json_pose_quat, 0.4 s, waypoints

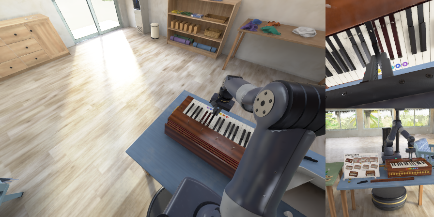R 537 207 203, 0 0 -100, 1 100 0, 10. Base. Camera 2 201 775, 50 38 -78, 61 -79 0
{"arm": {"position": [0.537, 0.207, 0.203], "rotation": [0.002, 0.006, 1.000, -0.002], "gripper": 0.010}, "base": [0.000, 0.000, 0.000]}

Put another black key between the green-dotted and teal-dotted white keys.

{"arm": {"position": [0.538, 0.210, 0.176], "rotation": [0.002, 0.001, 1.000, -0.003], "gripper": 0.000}}
